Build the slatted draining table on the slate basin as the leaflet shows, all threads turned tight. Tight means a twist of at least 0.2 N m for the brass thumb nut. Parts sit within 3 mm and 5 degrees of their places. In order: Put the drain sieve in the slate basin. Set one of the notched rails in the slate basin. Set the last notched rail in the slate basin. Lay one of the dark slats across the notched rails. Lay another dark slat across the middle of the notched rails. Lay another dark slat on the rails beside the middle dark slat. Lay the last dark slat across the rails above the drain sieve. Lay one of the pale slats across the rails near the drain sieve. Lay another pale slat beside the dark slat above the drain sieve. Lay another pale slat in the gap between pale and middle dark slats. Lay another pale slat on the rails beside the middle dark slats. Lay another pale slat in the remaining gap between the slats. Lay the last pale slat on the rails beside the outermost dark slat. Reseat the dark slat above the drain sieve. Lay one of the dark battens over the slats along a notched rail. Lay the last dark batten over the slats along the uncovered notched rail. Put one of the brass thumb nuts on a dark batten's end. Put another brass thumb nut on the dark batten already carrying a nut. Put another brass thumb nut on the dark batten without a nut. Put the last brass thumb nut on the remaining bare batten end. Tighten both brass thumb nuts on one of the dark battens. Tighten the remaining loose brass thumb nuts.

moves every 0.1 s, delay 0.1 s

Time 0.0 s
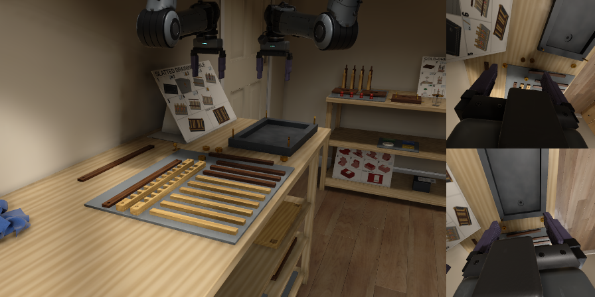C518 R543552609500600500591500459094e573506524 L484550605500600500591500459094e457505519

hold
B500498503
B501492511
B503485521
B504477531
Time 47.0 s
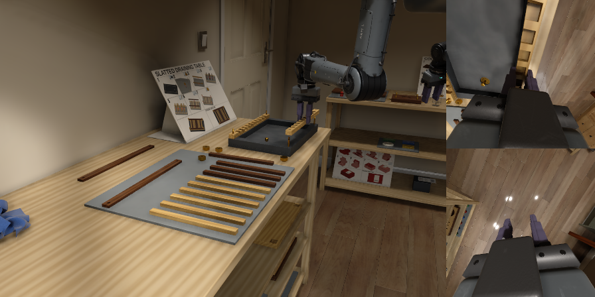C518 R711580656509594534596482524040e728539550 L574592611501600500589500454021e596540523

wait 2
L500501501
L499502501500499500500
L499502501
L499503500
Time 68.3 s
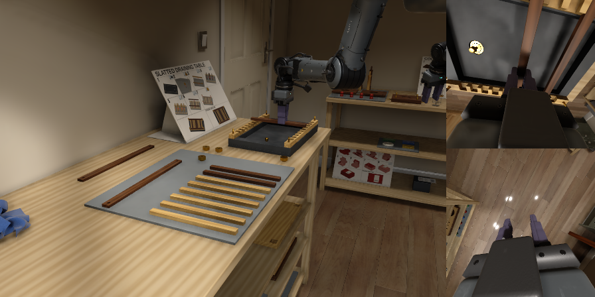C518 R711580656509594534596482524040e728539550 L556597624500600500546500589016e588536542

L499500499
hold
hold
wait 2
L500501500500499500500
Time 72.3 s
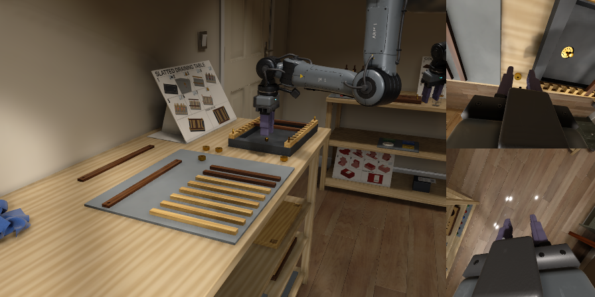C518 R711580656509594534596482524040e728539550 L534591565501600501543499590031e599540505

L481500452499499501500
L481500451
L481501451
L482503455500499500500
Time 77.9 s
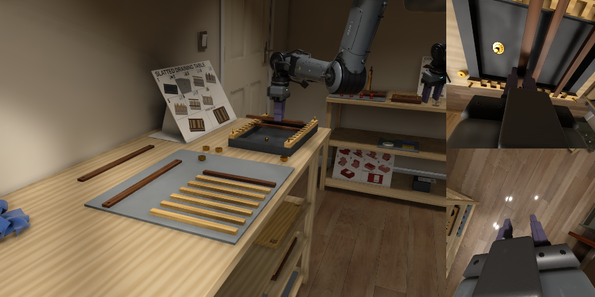C518 R711580656509594534596482523040e728538550 L551592615500600499545500589016e586538534

L501512503
hold
L500501500
hold
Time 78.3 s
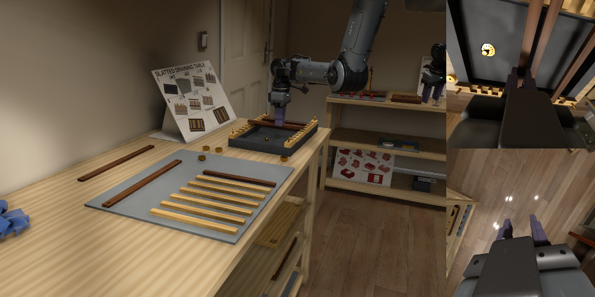C518 R711580656509594534596482524040e728538550 L552597618501600500545500589016e588537537

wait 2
L500501500
L500501500500499501500
L500502500
L500503500500501500500
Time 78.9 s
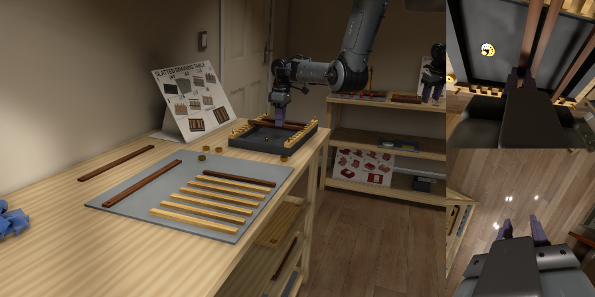C518 R711580656509594534596482523040e728538550 L553598618500600500545500589016e588537537

L500504500
L500505500
L500505500
L500505500
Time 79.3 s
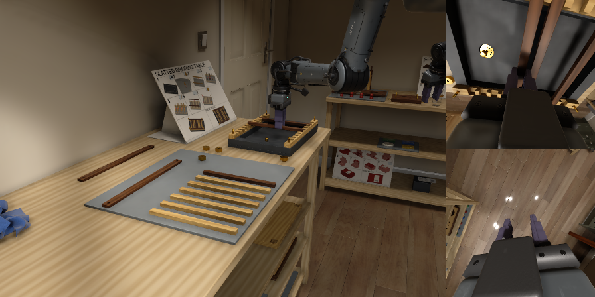C518 R711580656509594534596482523040e728538550 L553600618500600500546500589016e588537537

L500506500
L500505500
L500503500
hold
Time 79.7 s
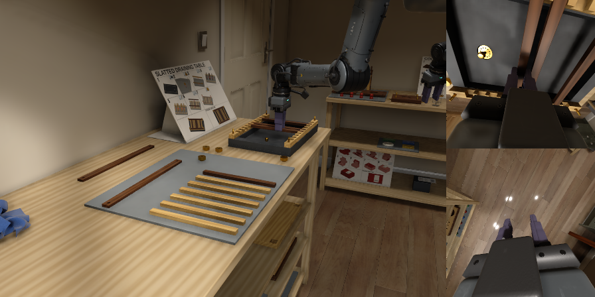C518 R711580656509594534596482523040e728538550 L553602618500600500546500589016e589537538

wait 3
L500500500500500500510
L500500500500500500503
L500498500
L500494500
L499486497
L497478493
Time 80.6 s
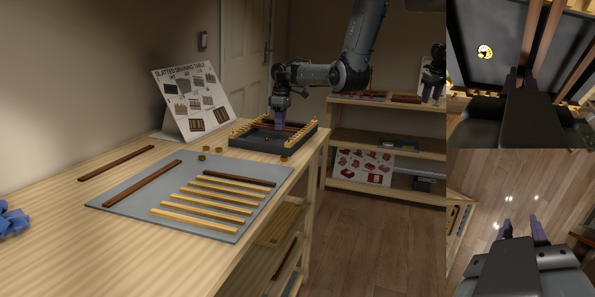C518 R711580656509594534596482524040e728538550 L553601618500600500546500589026e589537537

L493478482
L487484467500499500500
L483491456
L481497451
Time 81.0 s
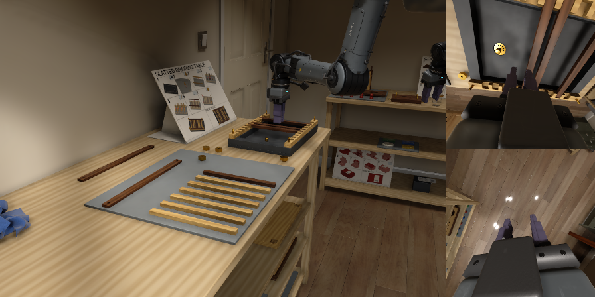C518 R711580656509594534596482524040e728538550 L549592610500600501545500589019e586539529

L481500450499499499500
L481501450
L481500450
L481500450
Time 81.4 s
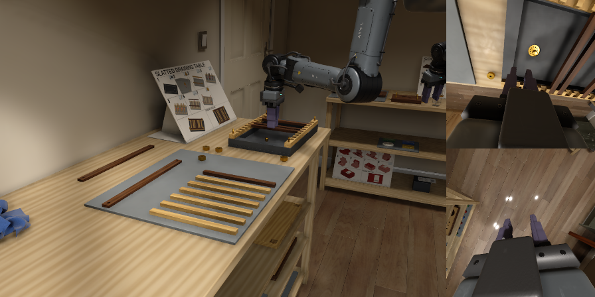C518 R711580656509594534596482524040e728538550 L541591587501600500544499590019e590540514

L481501449500499501500
L481501449
L481500450499499500500
L480500451
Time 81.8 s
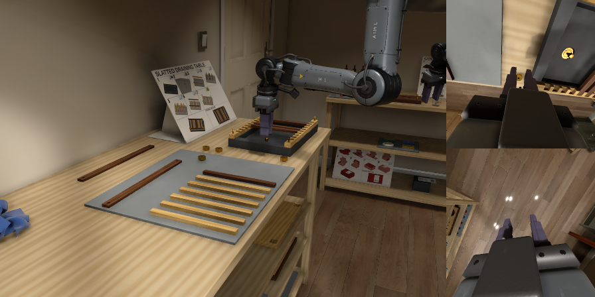C518 R711580656509594534596482524040e728538550 L533591565500600501543499590019e599540505

L479500450
L480500450500499500500
L481500450
L481500451
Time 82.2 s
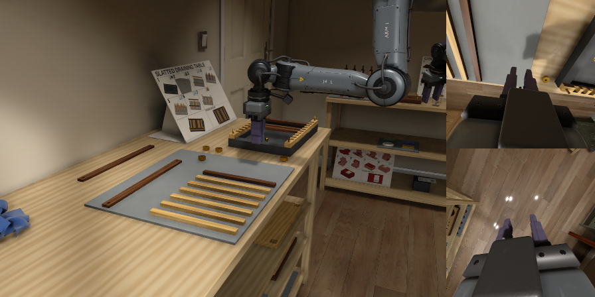C518 R711580656509594534596482524040e728538550 L525591542501600501542499591019e606539505

L481502452499499501500
L482505454
L485511463
L490520477
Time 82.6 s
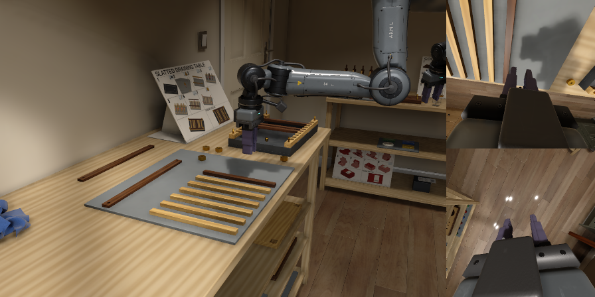C518 R711580656509594534596482524040e728538550 L518592520500600500541500591019e606540510

L495523489
L498518497
L499510500
hold
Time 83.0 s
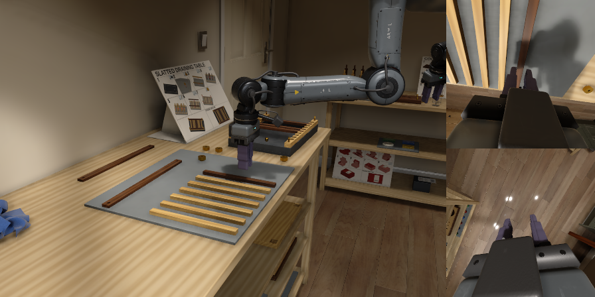C518 R711580656509594534596482524040e728538550 L515601514500600500541500591019e604540514

L500501500
hold
hold
L500505500500500500512
L500510500
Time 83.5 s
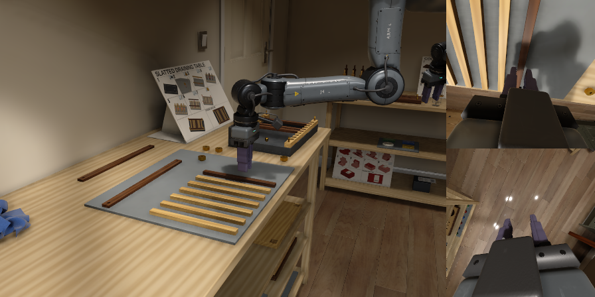C518 R711580656509594534596482524040e728538550 L515602514500600500541500591019e604540514

L500513501
L500515501
L500513501
L501510500
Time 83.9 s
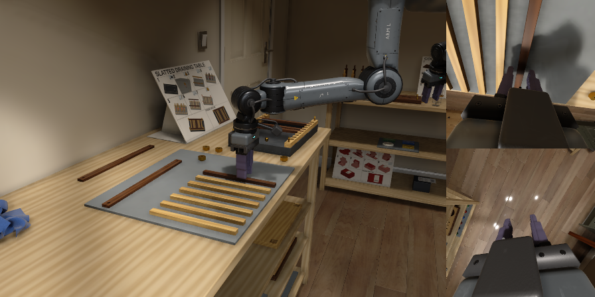C518 R711580656509594534596482523040e728538550 L515607514500600500541500591031e604540516

L501506500
hold
hold
hold
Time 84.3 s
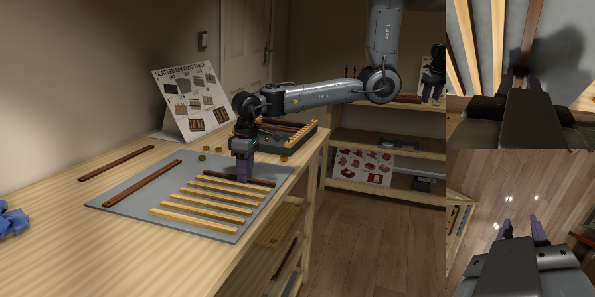C518 R711580656509594534596482524040e728538550 L515610514500600500541500591031e603540517

L500500500500500500481
hold
hold
hold
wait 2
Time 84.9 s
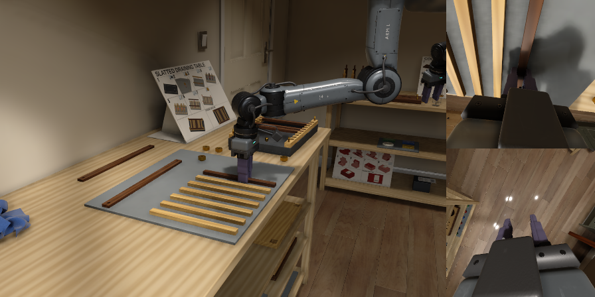C518 R711580656509594534596482523040e728538550 L515610514500600500541500591016e603540518

L500497500
L500493500500500500495
L500486500
L500477499
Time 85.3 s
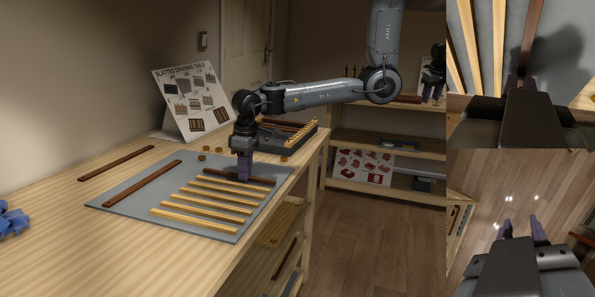C518 R711580656509594534596482523040e728538550 L515608514500600500541500591016e604540517

L501470503
L503465511
L508470523e501499480
L512482536
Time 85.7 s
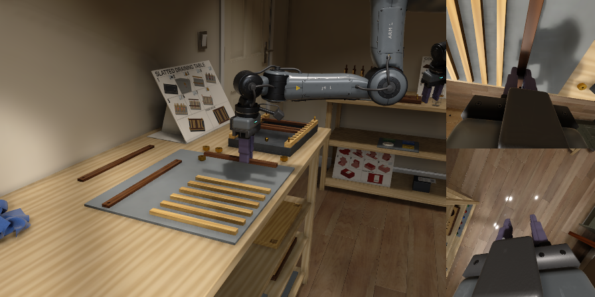C518 R711580656509594534596482524040e728538550 L516594517499600500541500591016e605540511

L516492545500501499500
L518497549
L517499550501501500500
L517500550
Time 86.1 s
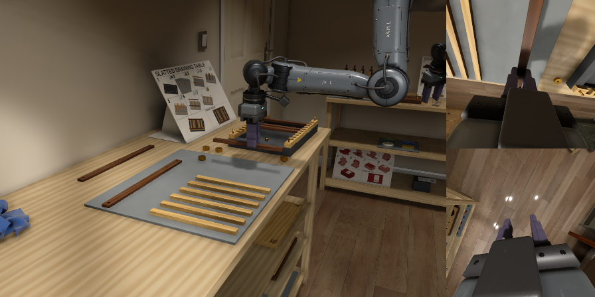C518 R711580656509594534596482523040e728538550 L523591537500600499542501591016e605539504

L517500550
L517501550500501500500
L517500550
L517499550501501500500
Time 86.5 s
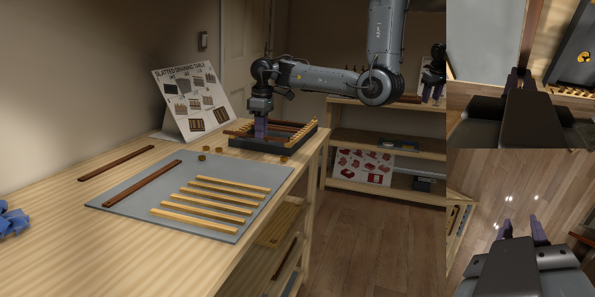C518 R711580656509594534596482523040e728538550 L530591560500600499543501590016e599540503

L517500550
L517500550501501499500
L517499549
L516499548500501500500
